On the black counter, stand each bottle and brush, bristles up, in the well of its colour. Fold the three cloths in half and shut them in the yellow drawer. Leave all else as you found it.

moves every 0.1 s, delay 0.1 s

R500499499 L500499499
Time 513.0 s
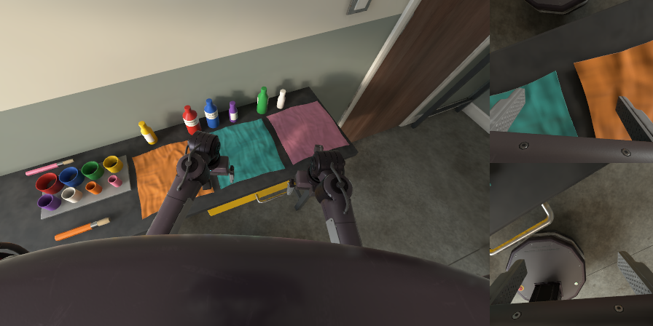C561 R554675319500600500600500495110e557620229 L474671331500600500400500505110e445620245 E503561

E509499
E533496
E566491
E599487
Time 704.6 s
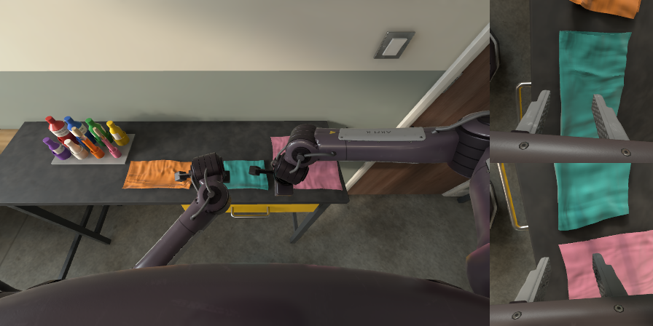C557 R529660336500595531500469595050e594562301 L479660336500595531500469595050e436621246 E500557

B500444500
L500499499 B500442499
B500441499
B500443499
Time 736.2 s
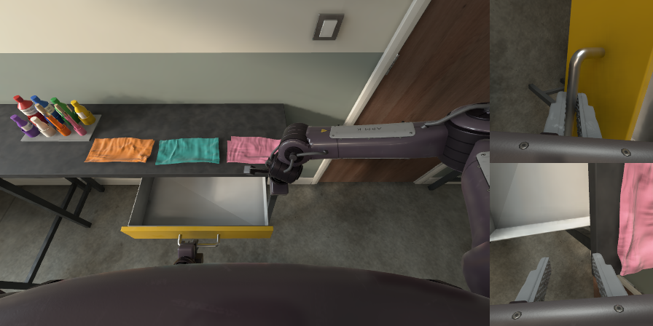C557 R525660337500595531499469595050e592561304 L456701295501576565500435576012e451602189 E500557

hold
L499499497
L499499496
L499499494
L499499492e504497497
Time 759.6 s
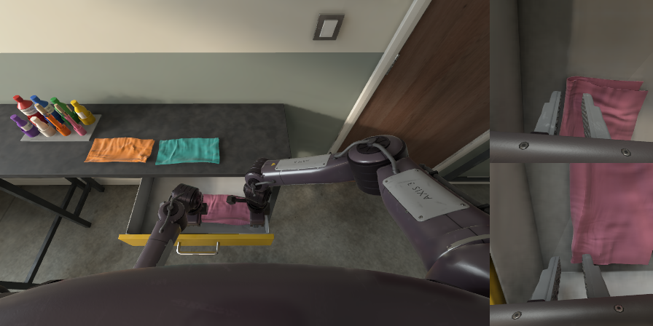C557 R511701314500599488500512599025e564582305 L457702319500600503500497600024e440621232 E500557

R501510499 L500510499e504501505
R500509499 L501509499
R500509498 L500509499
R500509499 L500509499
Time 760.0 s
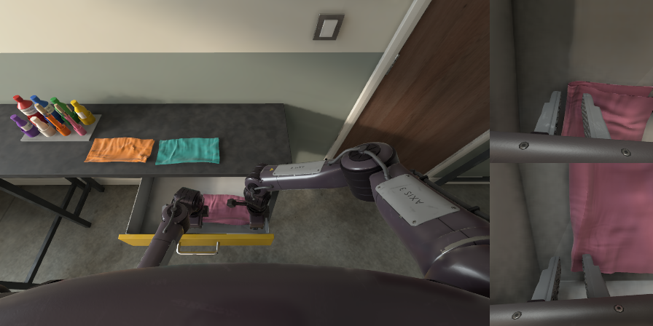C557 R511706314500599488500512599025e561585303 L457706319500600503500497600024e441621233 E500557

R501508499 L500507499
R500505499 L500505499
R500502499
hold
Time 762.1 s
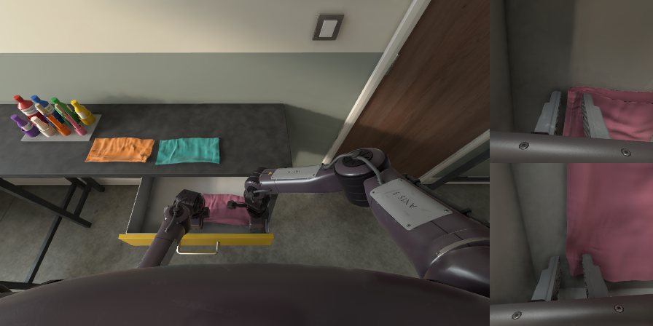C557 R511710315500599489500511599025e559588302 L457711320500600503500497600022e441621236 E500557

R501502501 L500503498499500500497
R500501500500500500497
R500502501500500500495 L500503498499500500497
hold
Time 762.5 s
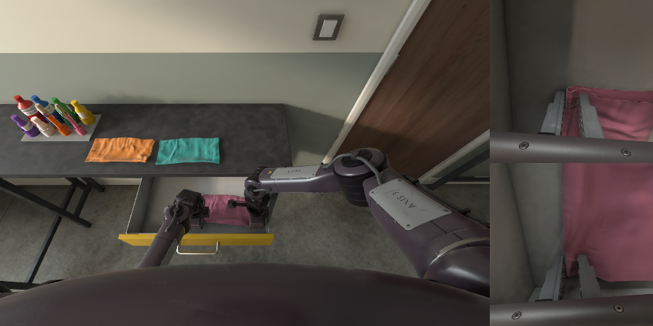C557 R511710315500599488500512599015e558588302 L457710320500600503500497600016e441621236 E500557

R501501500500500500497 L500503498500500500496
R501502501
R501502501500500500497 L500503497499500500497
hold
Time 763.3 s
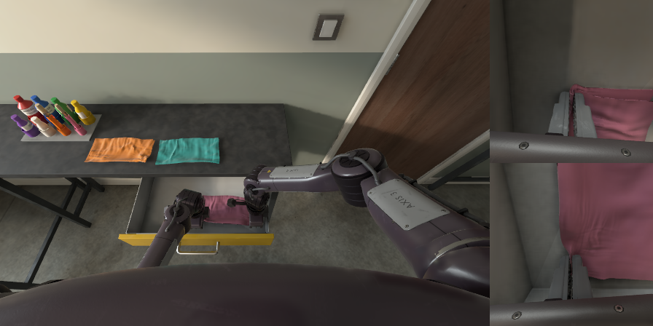C557 R511710317500599488500512599002e557588302 L457710320500600503500497600005e441621236 E500557

R501502500
hold
hold
R501498501501500500500 L500500499
R501493503502500500500e502493504 L500495501
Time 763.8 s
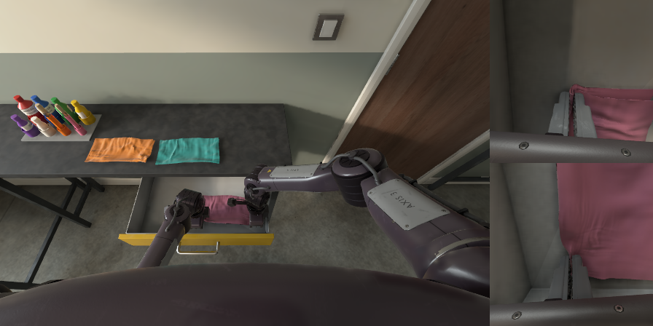C557 R511710317500599488500512599002e557588302 L457710320500600503500497600005e441621236 E500557

R500487506504500500500 L500488505499500500495
R501482507505500500500 L501482507
R501481507505500500500 L501481507499500500500
R500481508505500500500 L500481507
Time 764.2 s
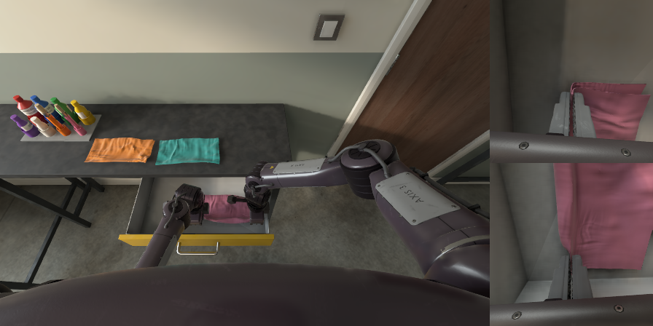C557 R511704320500600494500506600002e561584303 L457705322500600502500498600004e441621236 E500557

R500481509504500500500 L500481508499500500500
R500482510503500500500 L500482509
R500482511502500500500 L500482510
R500482512 L500481510
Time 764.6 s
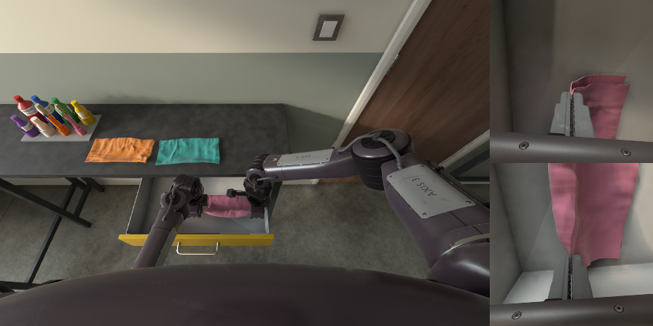C557 R511696324500600499500501600002e565579306 L457697326500600500500500600002e442621238 E500557

R500482513 L500480511
R501482513 L500481512
R501482513 L500482512
R500483513e497488505 L500481512
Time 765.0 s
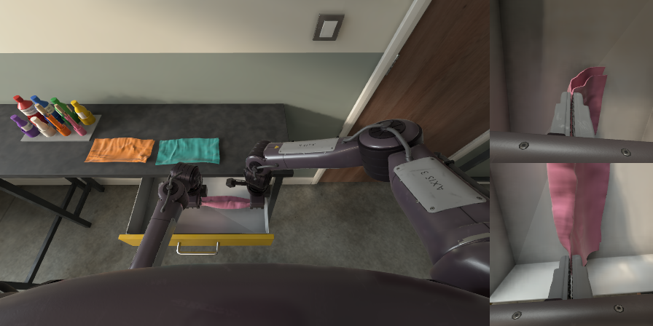C557 R511689330500600500500500600002e566575308 L457689331500600500500500600002e444621241 E500557

R499483514 L500482512
R500483514 L499483513
R500485514 L499485513
R500488515 L500487514
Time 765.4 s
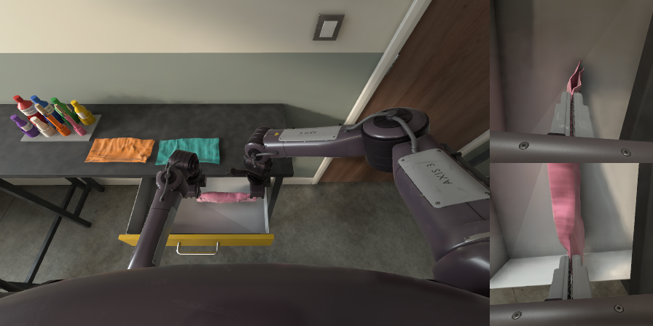C557 R511681336500600500500500600002e566570309 L457682337500600500500500600002e445621246 E500557

R500491515 L501491515
R501493515 L501493515
R500495512501500500500 L500495512
R500497508 L500496508
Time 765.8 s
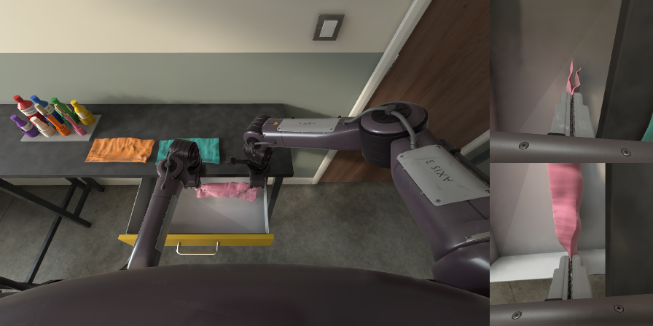C557 R511678343500600500500500600002e564567310 L457678344500600500500500600002e446620252 E500557

hold
L500498500
L500499499
R501499499
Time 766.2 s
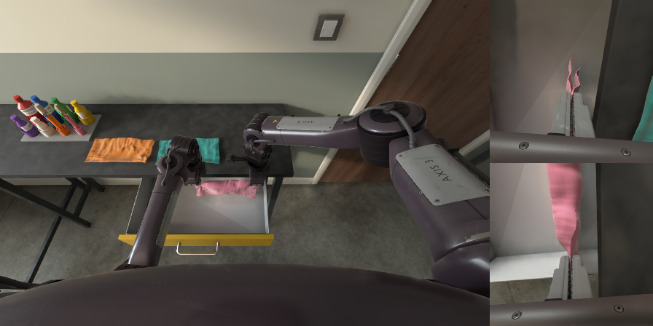C557 R511677345500600500500500600002e563567310 L457677345500600500500500600002e446619255 E500557

hold
hold
R500499499
hold
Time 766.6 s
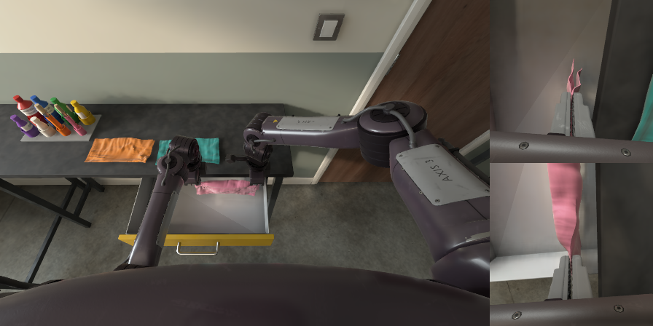C557 R511677345500600500500500600002e563567310 L457677345500600500500500600002e446619255 E500557

hold
hold
hold
hold
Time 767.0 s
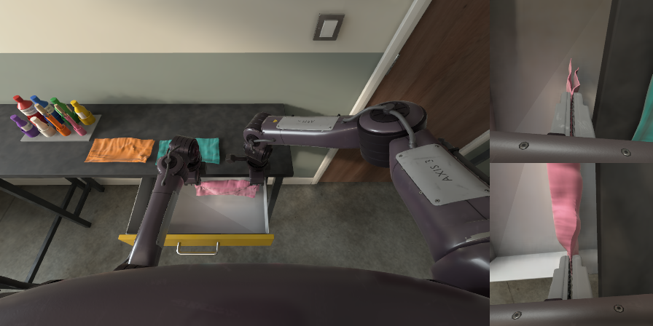C557 R511677345500600500500500600002e563567310 L457677345500600500500500600002e446619255 E500557

hold
hold
hold
hold
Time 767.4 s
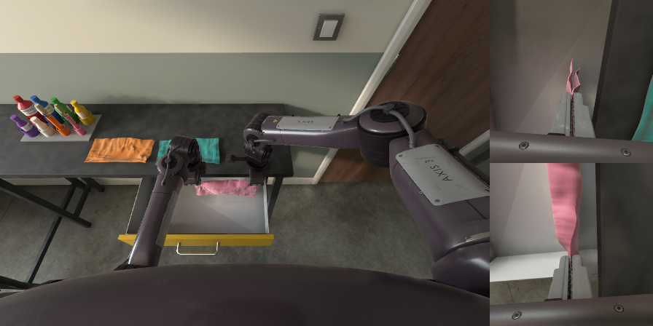C557 R511677345500600500500500600002e563567310 L457677345500600500500500600002e446619255 E500557

hold
R501505500 L500504500
R501510501 L500510501
R500514500 L500515501
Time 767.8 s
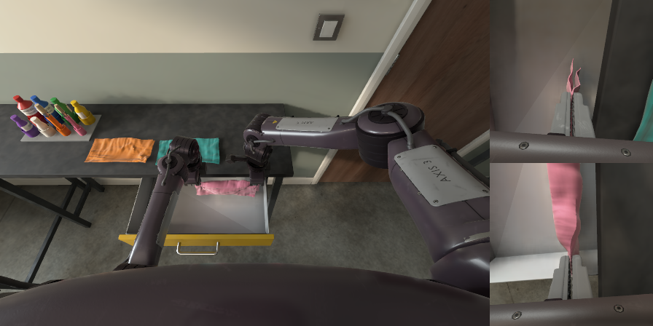C557 R511679345500600500500500600002e562568310 L457679346500600500500500600002e446619255 E500557

R500516498 L500516499
R501515494 L500515494
R500512491 L501512490
R500510488 L501510488
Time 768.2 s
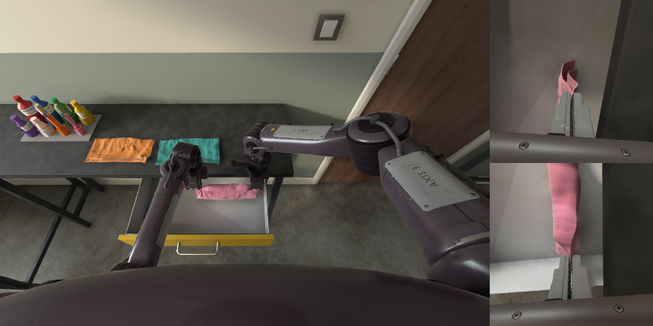C557 R511686344500600500500500600002e560572309 L457686344500600500500500600002e445619255 E500557

R500509488 L501509488
R501510487 L500510487
R501510486 L500510487
R501509486 L500509486
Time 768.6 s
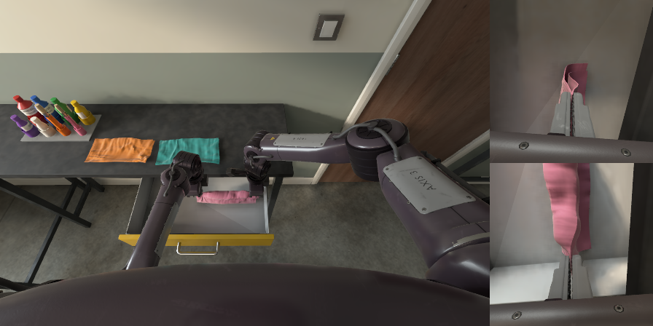C557 R511691339500600500500500600002e561575308 L457691340500600500500500600002e444620251 E500557

R501509485e499504499 L500508486
R501509485 L500509485
R500508486 L500509485
R500509485 L500509485
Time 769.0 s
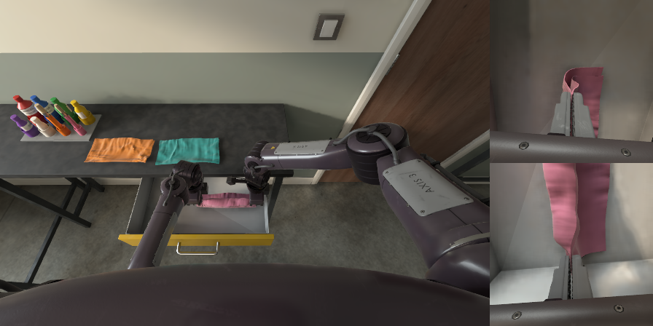C557 R511694334500600500500500600002e561577307 L457694334500600500500500600002e443621246 E500557

R500509485 L501509485
R501509485 L501509485
R501509485 L500509486
R500509486499500500500 L500508486499500500500
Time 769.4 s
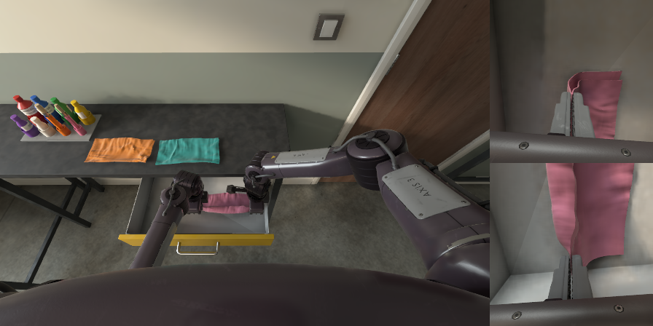C557 R511699327500600500500500600002e562579306 L457699328500600500500500600002e442621241 E500557

R500508487 L500508487
R500507489499500500500 L500508488498500500500
R500507489498500500500 L500507489498500500500
R500507488498500500500 L501507489498500500500e505500497
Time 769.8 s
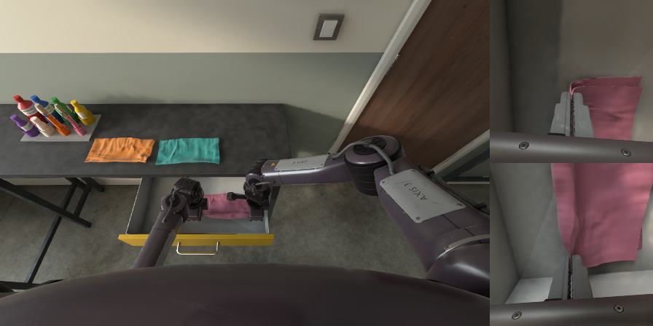C557 R511703322500600498500502600002e562582304 L457703322500600498500502600002e442621238 E500557

R501507488498500500500 L500508488498500500500
R501507489498500500500 L501508488498500500500
R500507489498500500500 L500507489498500500500
R500506491498500500500 L500505492498500500500
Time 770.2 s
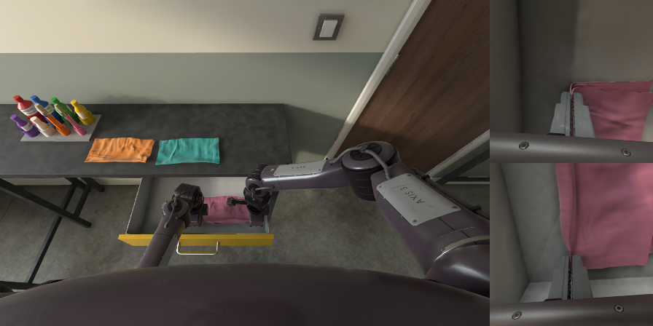C557 R511706318500600495500505600002e562585303 L457706318500600495500505600002e443621236 E500557

R500504494 L500503494
hold
hold
hold
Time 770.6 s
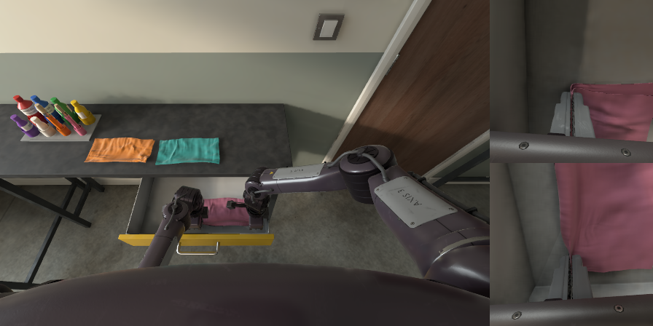C557 R510708316500600493500507600002e561586302 L457708316500600494500506600002e443621235 E500557

hold
hold
R501500500 L500500499
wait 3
R500499499500500500512 L501499499500500500512
hold
